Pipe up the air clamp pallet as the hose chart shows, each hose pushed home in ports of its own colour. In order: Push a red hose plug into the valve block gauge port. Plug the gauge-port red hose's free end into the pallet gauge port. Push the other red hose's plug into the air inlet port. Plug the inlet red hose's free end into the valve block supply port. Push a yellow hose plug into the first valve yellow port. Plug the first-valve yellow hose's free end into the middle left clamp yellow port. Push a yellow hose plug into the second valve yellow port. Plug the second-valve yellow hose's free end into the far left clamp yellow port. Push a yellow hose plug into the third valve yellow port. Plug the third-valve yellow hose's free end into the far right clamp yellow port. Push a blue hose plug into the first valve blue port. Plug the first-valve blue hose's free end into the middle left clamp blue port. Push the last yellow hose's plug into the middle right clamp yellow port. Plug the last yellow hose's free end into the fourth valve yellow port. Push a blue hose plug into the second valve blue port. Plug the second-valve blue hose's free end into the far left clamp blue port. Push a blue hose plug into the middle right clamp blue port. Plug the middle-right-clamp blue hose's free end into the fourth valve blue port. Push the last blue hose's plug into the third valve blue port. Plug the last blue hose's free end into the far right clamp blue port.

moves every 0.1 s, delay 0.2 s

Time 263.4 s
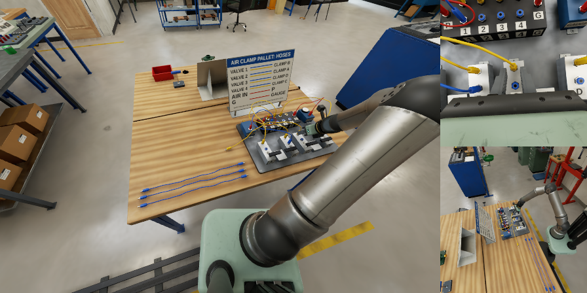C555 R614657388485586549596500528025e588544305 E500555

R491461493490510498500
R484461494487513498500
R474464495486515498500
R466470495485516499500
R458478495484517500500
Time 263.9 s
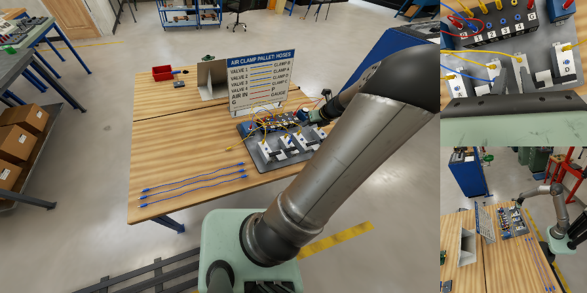C555 R609637383496593536599500511025e569533302 E500555

R452485495484517501500
R448492494484516502500
R446497494484516503500
R444500495484516504500
R443501495484516505500
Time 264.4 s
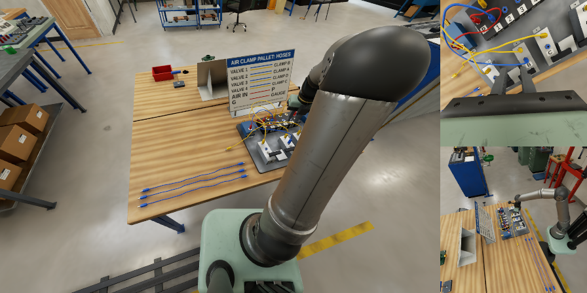C555 R584627380501600508598501479025e550528302 E500555

R444503494485516506500
R444506495486516507500
R446511495486517508500
R448516496486517509500
R452524497487516510500
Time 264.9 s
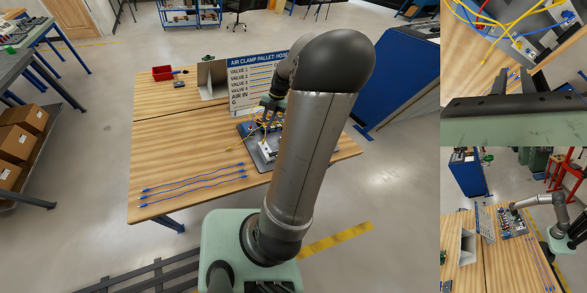C555 R554629377489598482587500450025e542531308 E500555

R456531497489516511500
R460537497489516511500
R463540498490516512500
R466542499491516512500
R471541499492515511500
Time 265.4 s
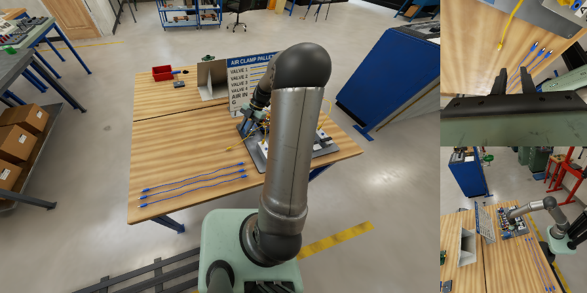C555 R529645375464587467567500426025e539539321 E500555

R476537499494512510500
R482533500496509508500
R489525500498506505500
R494518500500504503500
R498510500500502501500
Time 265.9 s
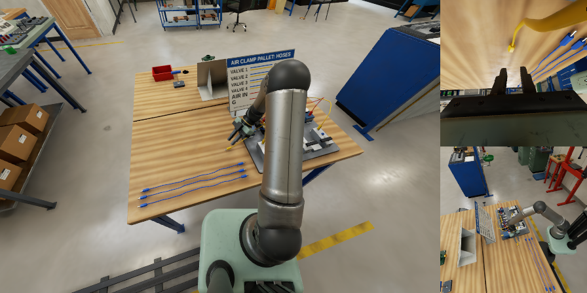C555 R515665374442574467549499413025e541552335 E500555

hold
hold
hold
R500504499500504500500e498499500
R499509499501509500500
R498513498501511500500
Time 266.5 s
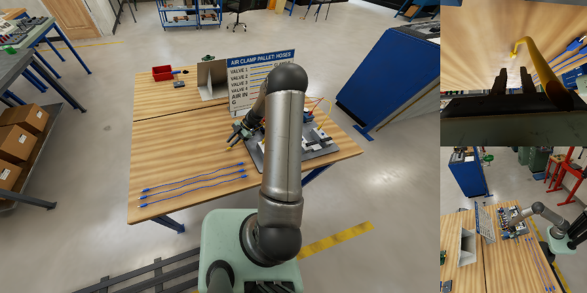C555 R514668375440573468546500411025e542555337 E500555

R498515498500511501500
R499516499500507501500
R500515500500503500500
R500511500
R500507500
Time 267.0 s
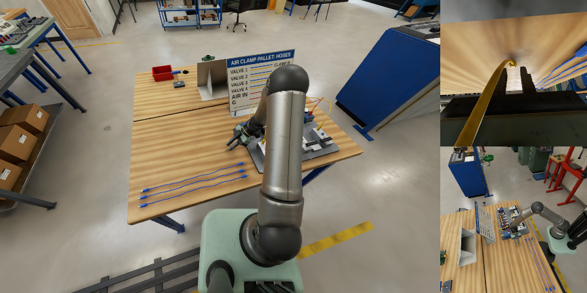C555 R513676374435573479531501405025e544556338 E500555

hold
hold
R500501500500500500475
hold
hold
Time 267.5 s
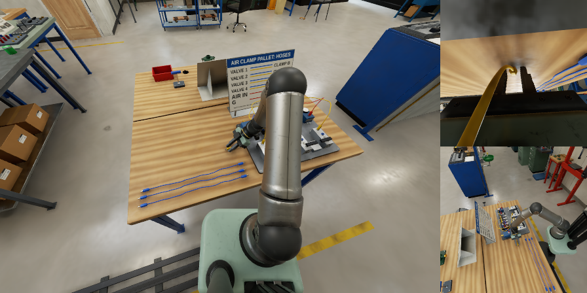C555 R513679374434573480530500405025e544559340 E500555

hold
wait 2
R501495501501499499500
R503488502501498498500
R509480504501496496500
R515475508502494494500
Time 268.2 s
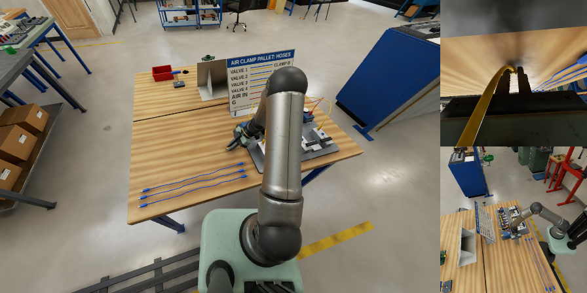C555 R514677374435573479531501405014e544558339 E500555

R522471511503490492500
R529468514504487490500
R534467516506485489500
R536467518507484488500
R538466519508484487500
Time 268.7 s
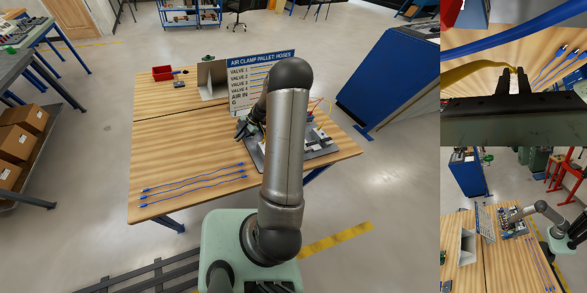C555 R526662380451583474547501412014e541550333 E500555

R538466520508483488500
R537466520509483489500
R537466521510483489500
R537466521511484490500
R537466522512484491500
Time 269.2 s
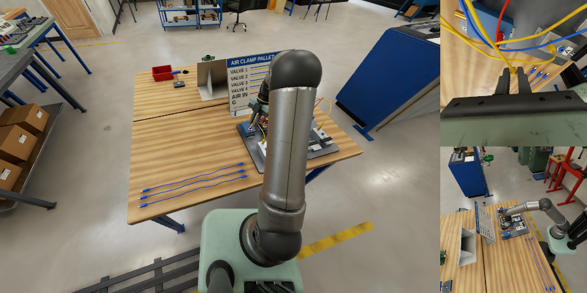C555 R546643391478595478573501431014e540544327 E500555

R539469523512483492500
R540472525513484492500
R541478526513484493500
R542484527514484494500
R544492528514484495500
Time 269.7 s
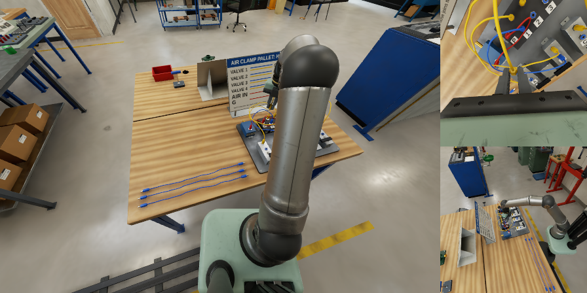C555 R568626404498600497590501457014e543540322 E500555

R545497529514483496500
R543504529515483497500
R542510528516484498500
R538518526516484499500
R533525524515484499500
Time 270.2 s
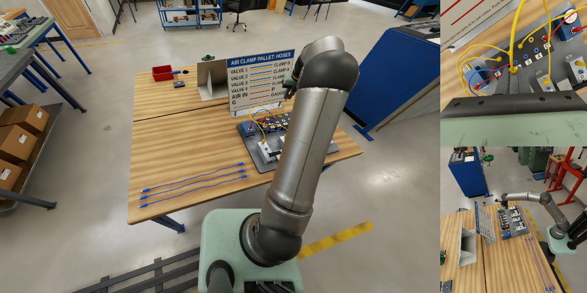C555 R592624419502597524599500488014e555543324 E500555

R525533520515484500500
R518539515515484502500
R512541510513487503500
R506540507510489503500
R501534504507492502500
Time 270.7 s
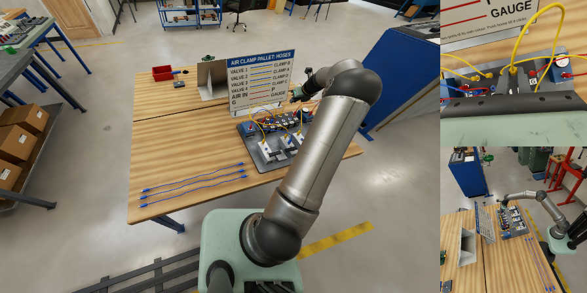C555 R607640430491587549598500519014e574552326 E500555

R500528501505495501500
R499520500503497501500
R499514500e504507503
R499507500
hold
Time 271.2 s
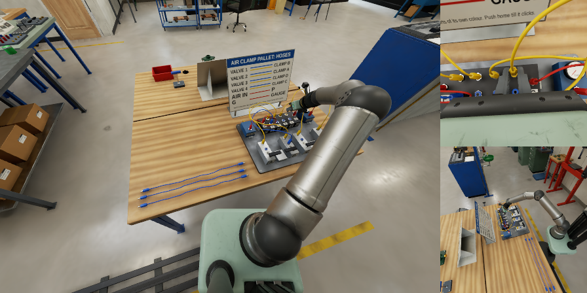C555 R608655432483581556595500530014e588562326 E500555

R500500500
hold
hold
R500502500
R500505500
R500506500
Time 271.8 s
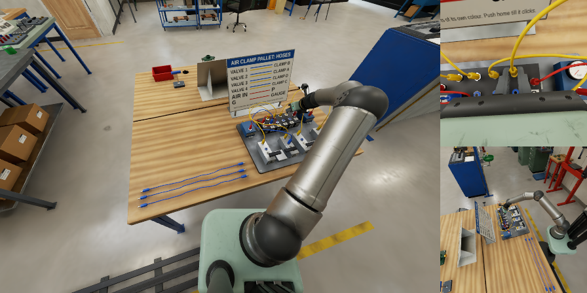C555 R607657432483581556595500530014e588563327 E500555

R500505500
R500505500
R500506500
R500506500
R500507500
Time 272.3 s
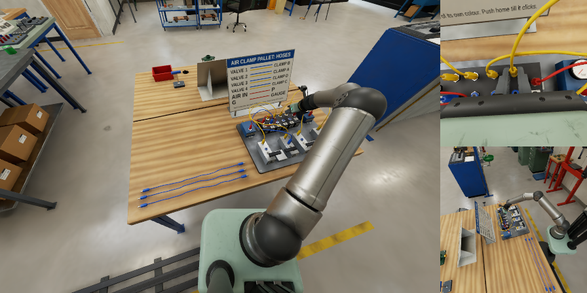C555 R607660432483581556595500530014e589564328 E500555

R500508500
R500509500
R500509500
R500511501
R500513501
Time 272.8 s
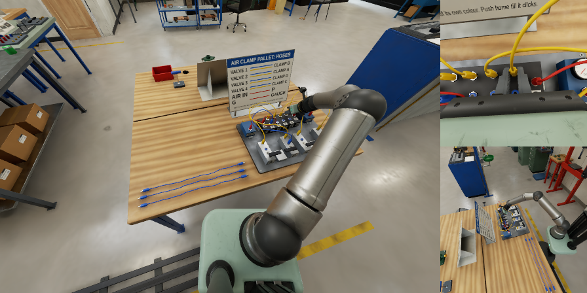C555 R608661432482581556595500530014e590565328 E500555

R500515501
R500516501
R500501501500500500500
R500501501499500500500
hold
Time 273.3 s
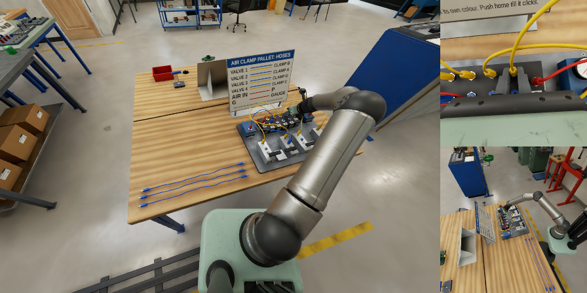C555 R608662432482580557595500530014e591567328 E500555

hold
hold
hold
R500501501499500500510
hold
R500500500
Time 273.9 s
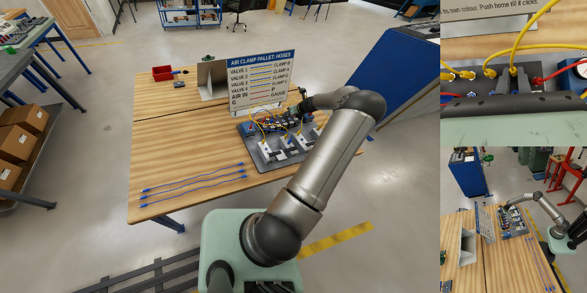C555 R607662432482581556595500530014e591566328 E500555

R501495496
R502489494
R502482491499500499500
R502478489498498499500
R500471488496495498500
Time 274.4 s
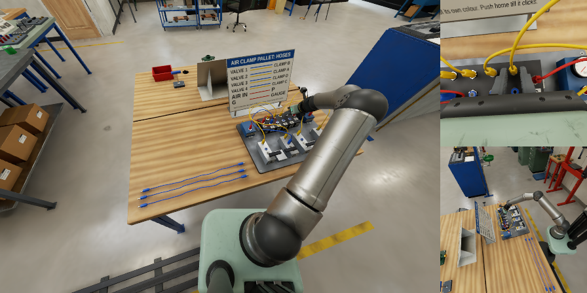C555 R608660431482581556595500530024e590564327 E500555

R499466487493493497500
R493462486490490496500
R489463484487487495500
R483466480486485493500
R478470476486484492500
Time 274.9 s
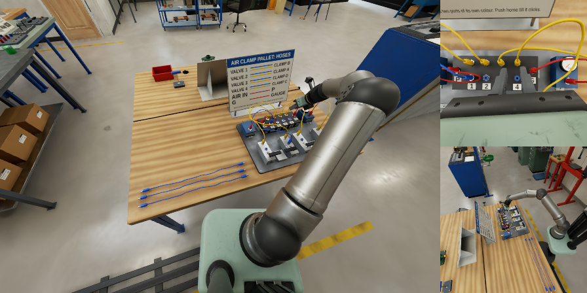C555 R607644424481587545592499540024e583554323 E500555

R473476472486484491500
R470484469486484490500
R467490467486484489500
R466495466487484488500
R465498466488484488500
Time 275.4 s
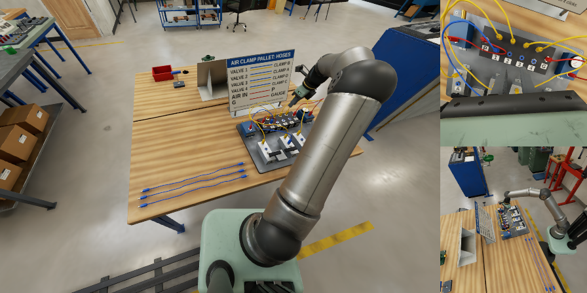C555 R595629410487598517576499565024e570544320 E500555

R465500465489484487500
R467503466490484486500
R468507467491484486500
R469512469491484486500
R470516470492484485500
